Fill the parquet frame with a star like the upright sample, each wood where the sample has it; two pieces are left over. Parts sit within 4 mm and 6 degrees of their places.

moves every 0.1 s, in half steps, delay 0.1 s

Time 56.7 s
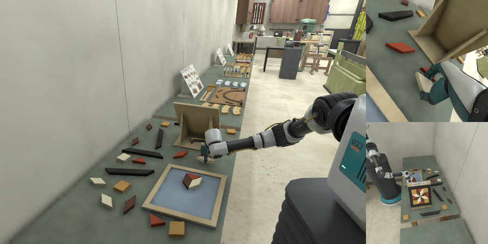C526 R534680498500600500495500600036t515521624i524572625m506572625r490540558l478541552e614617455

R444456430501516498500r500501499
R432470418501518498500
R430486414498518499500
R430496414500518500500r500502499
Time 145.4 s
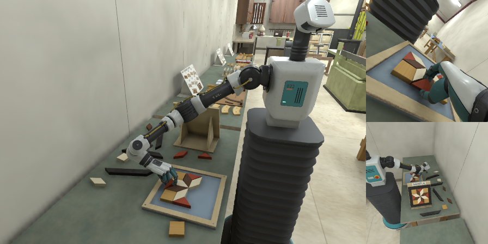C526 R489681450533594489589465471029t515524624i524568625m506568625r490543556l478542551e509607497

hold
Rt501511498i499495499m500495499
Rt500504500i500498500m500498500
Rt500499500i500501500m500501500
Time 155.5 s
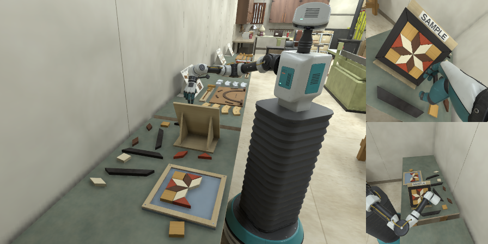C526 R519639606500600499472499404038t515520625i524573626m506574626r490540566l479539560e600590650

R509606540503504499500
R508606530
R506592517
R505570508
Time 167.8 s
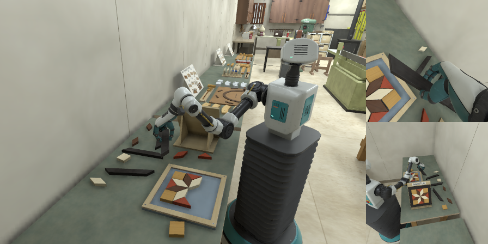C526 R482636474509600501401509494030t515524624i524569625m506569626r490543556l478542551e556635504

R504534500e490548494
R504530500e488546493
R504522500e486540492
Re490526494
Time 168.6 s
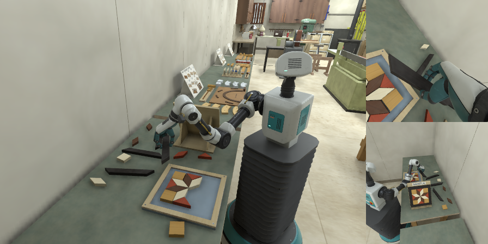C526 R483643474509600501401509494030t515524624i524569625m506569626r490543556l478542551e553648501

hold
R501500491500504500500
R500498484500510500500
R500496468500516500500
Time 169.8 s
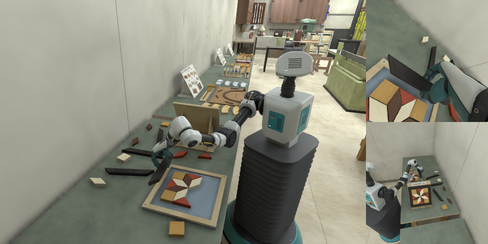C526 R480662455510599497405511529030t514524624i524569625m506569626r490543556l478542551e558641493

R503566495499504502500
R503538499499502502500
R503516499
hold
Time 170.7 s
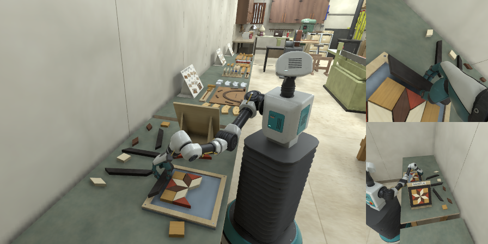C526 R480674453510599497406511531030t514524624i524569625m506569626r490543556l478542551e561647494

R501504498504500498500
R502512497506502497500
R502518497
R505516499
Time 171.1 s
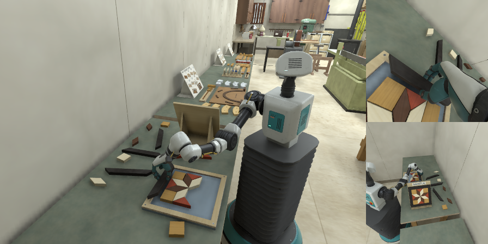C526 R480676453511599498406511531030t515524624i524569625m506569626r490543556l478542551e560646494

R510510499
R514502496498500499500
R509500496498500492500
R504502500496500486500
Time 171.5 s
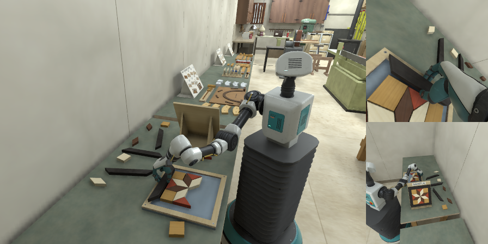C526 R481679453512599499406512532030t515524624i524569625m506569626r490543556l478542551e561647493

R499502502495500485500
R499502502495500488500
R502498501498500492500
hold
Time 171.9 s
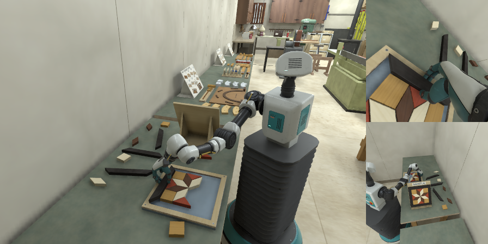C526 R481680452521598496407521532030t515524624i524569625m506569626r490543556l478542551e558644494

R503496502
hold
hold
hold
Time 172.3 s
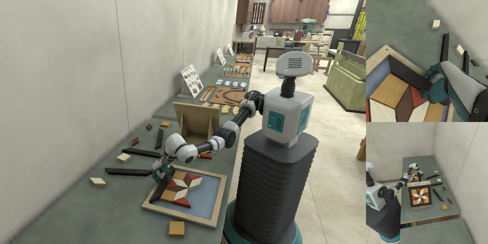C526 R481680453523597496408523531030t515524624i524569625m506569626r490543556l478542551e557643494

hold
R502496501
hold
R503496499
R503496499
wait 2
Rt500507499i500497500m500497499
Rt500501500i500500501m500499500
Rt500498500i500502500m500502500
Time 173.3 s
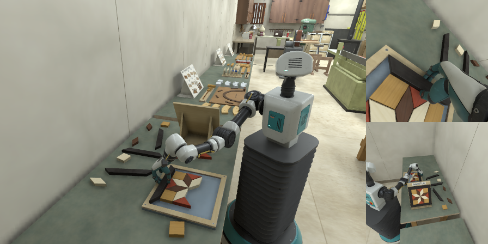C526 R481680453523597496408523531031t515523624i524569625m506569626r490543556l478542551e557642494

Rt500496500i500505500m500504500
Rt500491499i500511499m500511499r500499502l500499501
Rt500492500i500512500r500499504l501497503
Ri500512500m500506500l501498505
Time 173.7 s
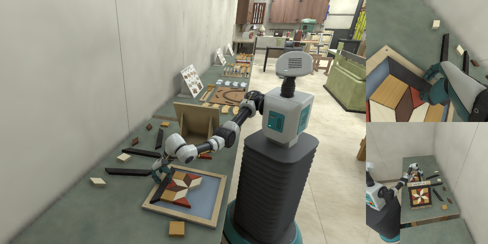C526 R481680452523597496408523531044t515517624i524575625m506577625r490542557l478541551e557642494

Rt500499500i500509500r500499506
Ri500508500r500499505l500500502
Rr500499505l500501503
Rr500500502
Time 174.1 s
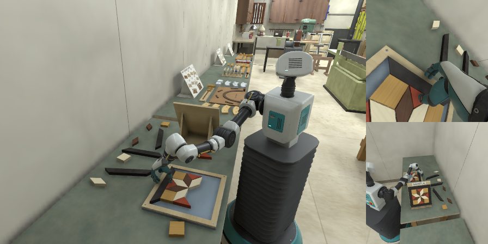C526 R481680452522597496408522531052t515514624i523581625m506580626r490541564l479539556e557642494

Ri501504500r500500501l500500502
R503494502r500500501l500500501
R503482502
R504460505499500502500i500502501l501500501
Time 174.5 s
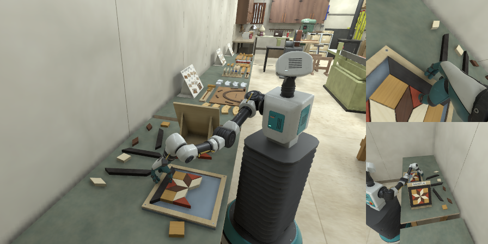C526 R481680453522597496408522531052t515514624i524583625m506580626r490540566l478540558e557642494

R508436510499496506500i500496501
R512416519498492511500i500495500
R515400525501490514500i500495500
R514386527502488517500
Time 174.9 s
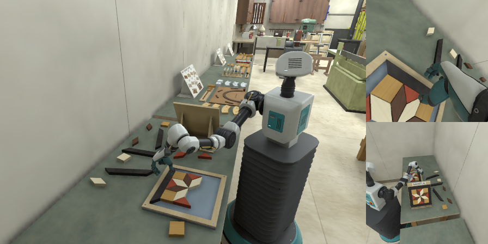C526 R482667455518598496406518528051t515514624i524581625m506580626r490540566l479539559e558643494

R510380522502486520500
R505376515502486520500
R501376510502486517500
R498376508503486515500
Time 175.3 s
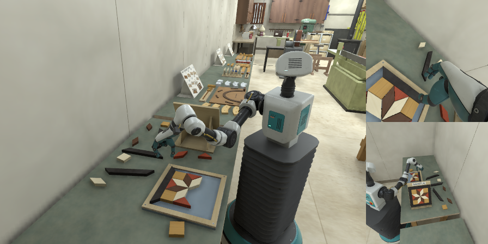C526 R483644459505600498402505520051t515514624i524579626m506580626r490540566l479539559e558642493

R494376510503486515500
R490378513501486514500
R488380516499486513500
R485382521499484513500
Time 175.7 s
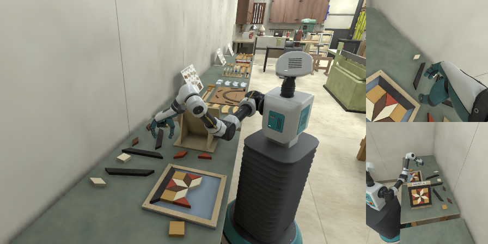C526 R480620461495600499401495510051t515514624i524579626m506580626r490540566l479539559e555630491

R483382525497482512500
R481384535498482511500
R481388544498484508500
R479396560497484505500
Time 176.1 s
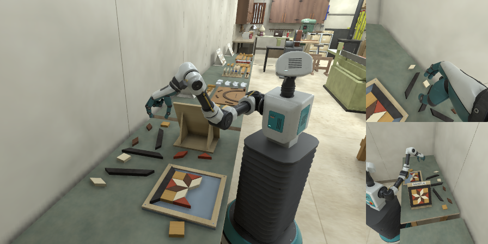C526 R476598467488599497401488498051t515514624i524579626m506580626r490540566l479539559e550616493

R477404570497486505500
R475414583498486503500
R475426590498490503500
R473436598499492502500
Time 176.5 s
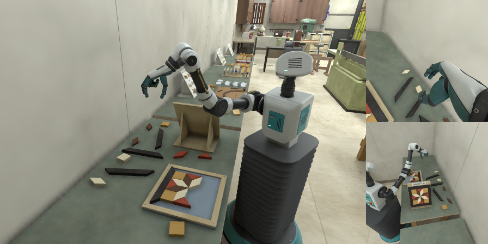C526 R470580481486599494402485489051t515514624i524579626m506580626r490540566l479539559e544602502

R472448602501492503500
R471458608
R470472610501496503500
R467484611503498502500
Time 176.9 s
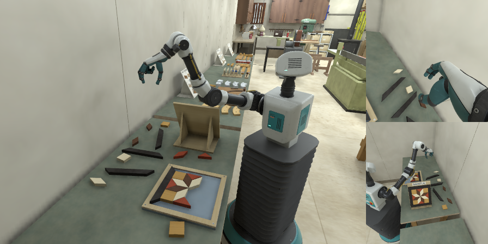C526 R464571502485599493402484485051t515514624i524579626m506580626r490540566l479539559e538593514

R466496612
R475500590
R488500548502500501500
hold
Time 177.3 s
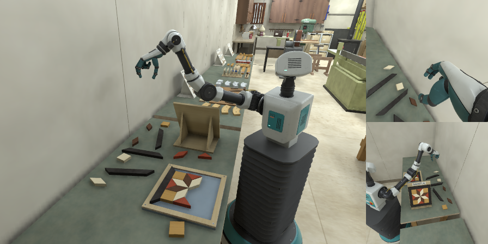C526 R457571522485599495403484483051t515514624i524579626m506580626r490540566l479539559e533590526

hold
hold
hold
hold
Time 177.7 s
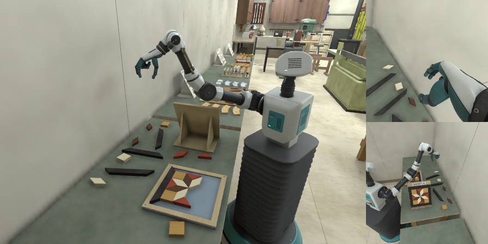C526 R457571522485599495403484483051t515514624i524579626m506580626r490540566l479539559e533590527

R490506545
R479514587502500501500
R471524615503502499500
R474528615
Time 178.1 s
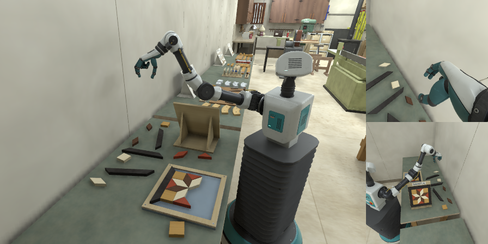C526 R453573532484599496403484483051t515514624i524579626m506580626r490540566l479539559e531591532

R480532609504500498500
R485534607504500498500
R492538609505502496500
R496544609503502495500
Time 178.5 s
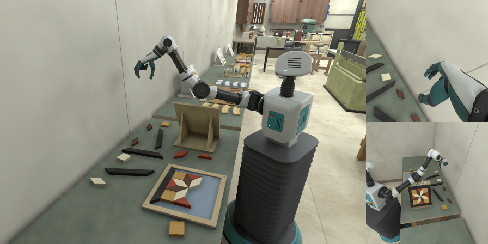C526 R449580555486599498402486483051t515514624i524579626m506580626r490540566l479539559e528594545

R501552605501502494500
R506558601501502491500
R510568594500504488500
R514574587498504487500
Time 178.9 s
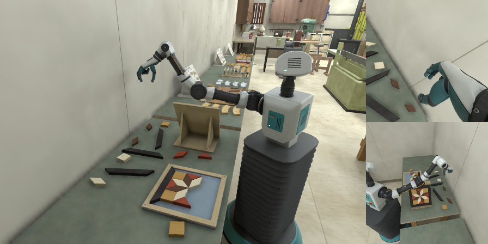C526 R448590573491600500402491484051t515514624i524579626m506580626r490540566l479539559e527600558

R513584577498506487500
R510592569498508487500
R503602553496510486500
R496606542495512488500
